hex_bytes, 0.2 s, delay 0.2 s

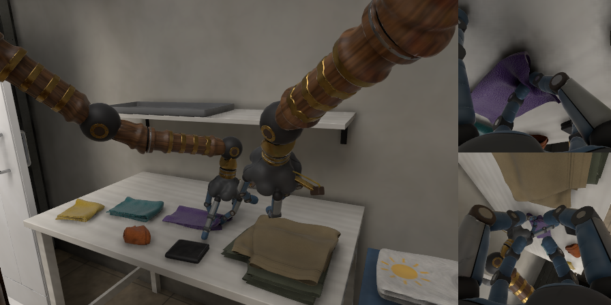R 89 315 740, -2 79 62, -99 6 -11, 46, tips 0 -33 179, 33 0 179, 0 33 179, -33 0 179. L -45 527 1034, -15 99 7, 89 16 -42, 3, tips 0 0 176, 123 0 174, 0 -22 176, -128 0 171. Base. Camera 545, -1 25 97, 100 3 0

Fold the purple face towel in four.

800800800800800800C3D8008008008008008008008008008008008007FA7BE79B7BB7FD802FFF8008008007E180080B800800800800800808800800800
